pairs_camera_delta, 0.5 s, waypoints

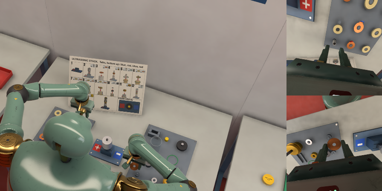R -42 339 1705, -7 61 79, -93 -32 16, 43. L -314 101 1839, -8 60 79, -94 -31 14, 32. Base. Camera 1641, 7 -60 -79

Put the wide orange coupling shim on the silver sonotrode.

R: position x=-93 y=-112 z=-16 rotation rx=-0.1 ry=+0.0 rz=+0.0 grip=-6 | L: position x=+0 y=+0 z=+1 rotation rx=+0.0 ry=+0.0 rz=+0.0 | base forward=+0 left=+0 turn_left=+0.0
